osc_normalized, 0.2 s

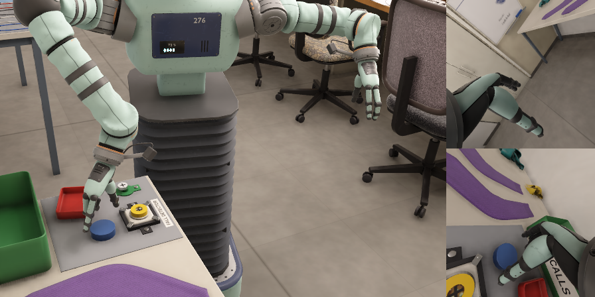R 552 -246 50, 0 0 -100, 76 -64 0, 60, tips 12 -10 103, 13 88 104, 5 37 66. L 381 411 181, 0 0 -100, -100 0 0, 81, tips 13 10 103, 18 -89 104, 3 -89 105. Base. Camera 1423 -189 718, -84 20 -51, 21 98 4

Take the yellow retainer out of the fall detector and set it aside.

[0.000, 0.000, 0.000, 0.000, 0.000, 0.000, -0.42, 0.000, 0.010, 0.004, 0.002, -0.029, 0.004, 0.001, 0.000, -0.007, 0.000, 0.000, 0.000, 0.000, 0.000, 0.000, -1.00, 0.000, 0.000, 0.000, 0.000, 0.000, 0.000, 0.000, 0.000, 0.000, 0.000, 0.000, 0.000]
